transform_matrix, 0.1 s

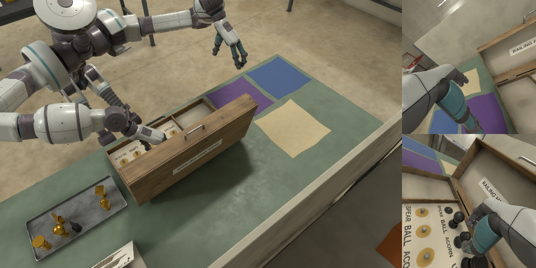R 754 -98 97, 4 1 -100, 83 55 4, 42, tips 21 27 153, 30 90 155, 6 89 155. L 752 369 308, 0 0 -100, -100 0 0, 119, tips 22 14 152, 30 -130 154, 6 -130 154. Base. Camera 1358 -429 1056, -43 43 -79, 74 67 -4
right matrix: -0.554 0.831 0.036 0.754 0.832 0.554 0.014 -0.098 -0.009 0.038 -0.999 0.097; gripper: 0.042; thumb: 0.021 0.027 0.153; index: 0.030 0.090 0.155; middle: 0.006 0.089 0.155
left matrix: 0.000 -1.000 -0.001 0.752 -1.000 0.000 0.000 0.369 0.000 0.001 -1.000 0.308; gripper: 0.119; thumb: 0.022 0.014 0.152; index: 0.030 -0.130 0.154; middle: 0.006 -0.130 0.154
base: 0.000 0.000 0.000

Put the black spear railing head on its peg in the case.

right matrix: -0.558 0.829 0.041 0.752 0.830 0.558 0.007 -0.103 -0.017 0.037 -0.999 0.135; index: 0.030 0.090 0.154; middle: 0.006 0.090 0.154
left matrix: 0.000 -1.000 0.000 0.752 -1.000 0.000 0.000 0.369 0.000 0.000 -1.000 0.308
